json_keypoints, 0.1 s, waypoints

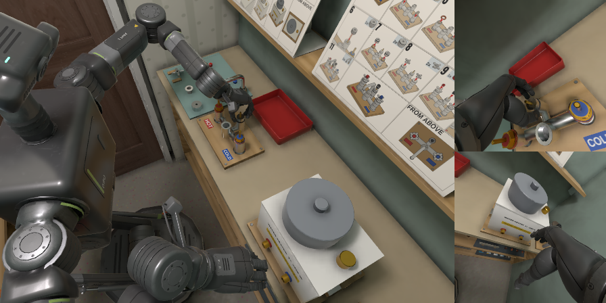R 362 -293 237, 0 0 -100, 100 0 0, 96, tips 15 -12 123, 21 106 124, 4 106 125, -13 107 122, -28 104 102. L 495 248 93, 0 -1 -100, -94 -35 1, 34, tips 15 -22 124, 23 -72 125, 6 -72 125, -10 -40 66, -22 -39 59. Base. Camera 347 -406 834, 8 56 -82, 99 -17 -2
{"right": {"points": [362.6, -293.3, 356.7, 304.1, -293.0, 236.9, 420.1, -293.0, 236.4], "thumb": [14.9, -12.1, 123.1], "index": [21.1, 105.7, 124.2], "middle": [4.0, 106.3, 125.3], "ring": [-12.5, 106.7, 121.6], "little": [-28.2, 104.4, 102.2]}, "left": {"points": [495.5, 249.3, 213.2, 469.7, 238.4, 93.4, 520.7, 257.2, 93.1], "thumb": [15.2, -22.3, 124.3], "index": [23.5, -71.7, 125.5], "middle": [5.9, -71.5, 125.4], "ring": [-9.7, -40.3, 65.7], "little": [-21.6, -39.1, 59.0]}, "base": [0.0, 0.0, 0.000]}

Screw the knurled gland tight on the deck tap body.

{"right": {"points": [363.0, -293.7, 356.0, 304.8, -293.6, 236.1, 420.8, -293.6, 235.9], "thumb": [14.9, -12.0, 123.1]}, "left": {"points": [495.8, 248.8, 212.9, 487.8, 223.5, 93.0, 503.9, 273.3, 92.9], "thumb": [15.2, -24.4, 124.3], "index": [23.5, -69.8, 125.5], "middle": [5.8, -69.6, 125.3], "ring": [-9.9, -40.7, 65.7], "little": [-21.2, -39.3, 58.7]}}
